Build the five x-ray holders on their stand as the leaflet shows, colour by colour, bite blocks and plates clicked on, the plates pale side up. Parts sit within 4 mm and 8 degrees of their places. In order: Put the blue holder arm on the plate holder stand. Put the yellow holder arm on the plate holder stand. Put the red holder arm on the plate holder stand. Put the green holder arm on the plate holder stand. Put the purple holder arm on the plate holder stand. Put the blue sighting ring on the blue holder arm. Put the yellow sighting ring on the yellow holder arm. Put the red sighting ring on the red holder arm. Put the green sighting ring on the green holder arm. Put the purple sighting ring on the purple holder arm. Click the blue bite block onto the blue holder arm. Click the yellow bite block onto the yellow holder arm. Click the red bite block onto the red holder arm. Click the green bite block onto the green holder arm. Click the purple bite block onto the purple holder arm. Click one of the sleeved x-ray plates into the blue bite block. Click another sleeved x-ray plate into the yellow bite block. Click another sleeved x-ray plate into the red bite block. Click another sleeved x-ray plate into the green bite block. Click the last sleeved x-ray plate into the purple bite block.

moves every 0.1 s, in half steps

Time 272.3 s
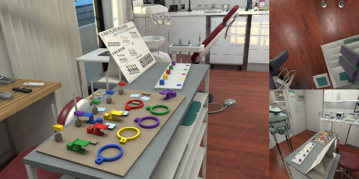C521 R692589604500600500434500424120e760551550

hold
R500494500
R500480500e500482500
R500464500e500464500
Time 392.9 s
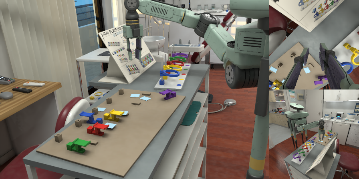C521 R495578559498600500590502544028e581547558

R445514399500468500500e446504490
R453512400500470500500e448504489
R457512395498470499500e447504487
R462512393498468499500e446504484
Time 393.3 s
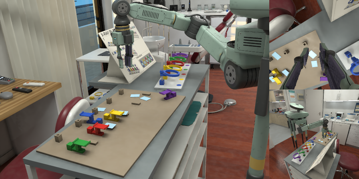C521 R485581537499600500578501563028e569548555

R465512392500468500500e445502481
R468512394500470500500e442502478
R468514394500470500500e442500474
R467514391498468499500e438498468
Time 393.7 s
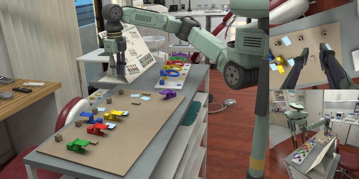C521 R478584515499600500561500579028e557548550

R466512388498468499500
R467512391500472500500
R467512391500474500500e432502454
R467512393500478500500e435498449
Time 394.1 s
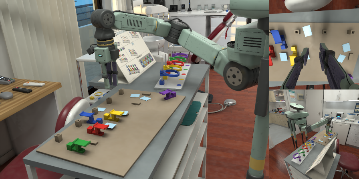C521 R471586491500600500543500590028e543548541

R468514394500482500500e436502445
R469522392499486502500e438504442
R469530398499490502500e443510444
R476538423e459514459
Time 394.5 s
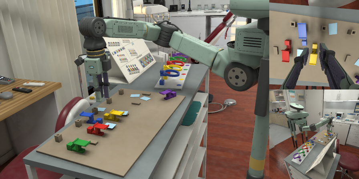C521 R466590472500600501534499594028e530549529

R486544451
R493528480
R499510493
hold
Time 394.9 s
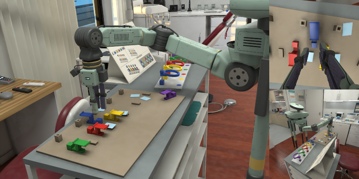C521 R463597463500600501532499595028e526552525

hold
R499520502
R499540502498498499500
R501550503
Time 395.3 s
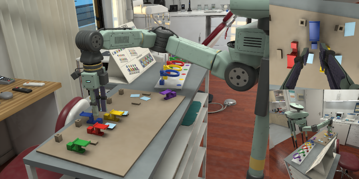C521 R463601463500600500532500595028e526554526

R502546501500500500500e498518506
R501536498e500510504
R500524500
R500514500
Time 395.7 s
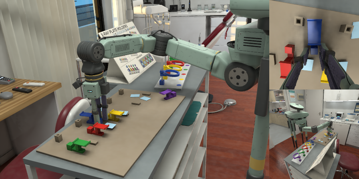C521 R463608463500600500532500595028e526557527

hold
R500500500
R500500500500500500482
hold
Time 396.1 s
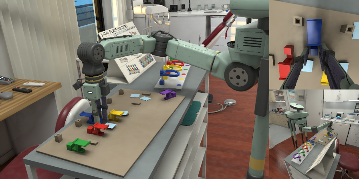C521 R463609463500600500532500595027e526558527

hold
hold
hold
hold
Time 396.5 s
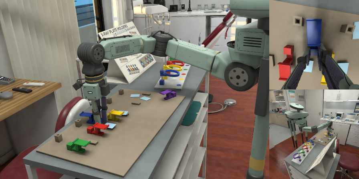C521 R463609463500600500532500595018e526558527

hold
hold
hold
hold
R501468503
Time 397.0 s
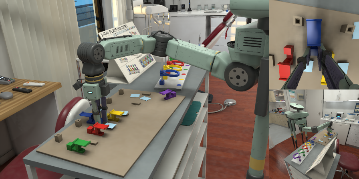C521 R463609463500600500532500595017e526558527

R504438506500502500500
R513418516500510500500e518456503
R523414529501522498500e528450510
R533420546501540498500e542452524
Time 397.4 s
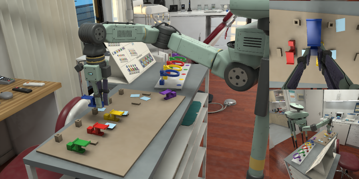C521 R466592467500600500542500591017e529550528

R542432556500556500500e553458535
R546450560498566499500e559464540
R544466560499568497500e560470538
R543478559499570497500e561472536
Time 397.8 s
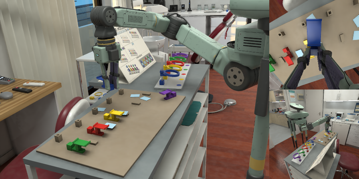C521 R476582480500600499579501561017e541542536

R543484557499570497500e564474533
R544486560499570497500e567476532
R546488562499572497500e563494535
R546488560500572500500e558508537
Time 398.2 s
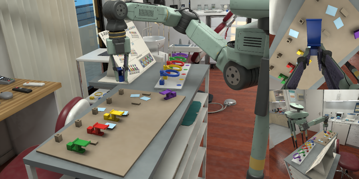C521 R485579493500600498599500513017e555538544

R546488560500570500500e563502531
R546488562501572498500e571484523
R544488560499570497500e564496522
R544488560498570499500e559510525
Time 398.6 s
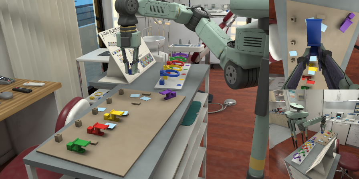C521 R493577504499600498595500468017e569538550

R544488560498570499500e566502519
R544488560500570500500e572484508
R545488558501570498500e574476500
R544488560500570500500e565496505
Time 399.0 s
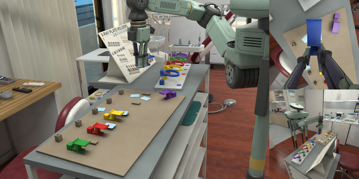C521 R504574518498600498562500421017e584536553

R544488562500570500500e558512511
R546488562500572500500e561502504
R546488560500570500500e566486493
R548486561500570500500e569480485
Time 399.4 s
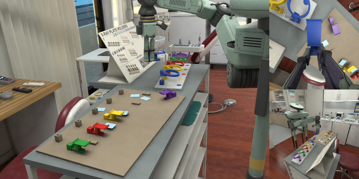C521 R513571531496600500515500401017e598536554

R552486567500568500500e568480483
R558486578500562500500e570486484
R559488581500550500500e564496486
R552498572500532500500e554506490
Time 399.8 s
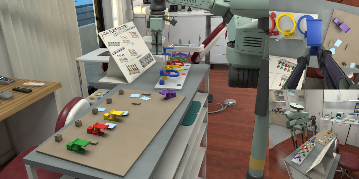C521 R524569545496600501476500403017e613534551

R538508550501514498500e534512497
R520508526e515508500
R507504509e506502500
hold
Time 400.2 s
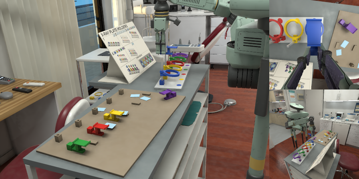C521 R529570552497600501470500405017e617536550

hold
R498516499
R498528499502500501500
R498530499
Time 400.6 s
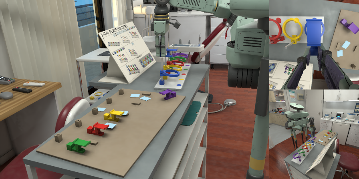C521 R529574552497600502470501405017e618537551

R498524499
R498522499
R500522500
R500520500e504504500
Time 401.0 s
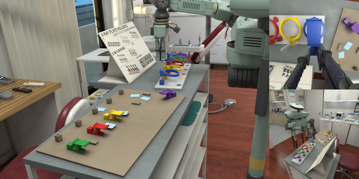C521 R528578552496600502470501405017e618539552

R500520500
R499522502
R499518502
R499512502
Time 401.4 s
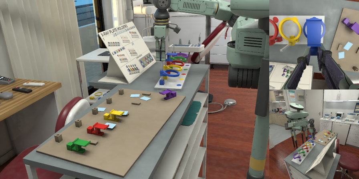C521 R529578552496600502470501405017e618539552

R499504502
R499494502
R500486500
R500484500
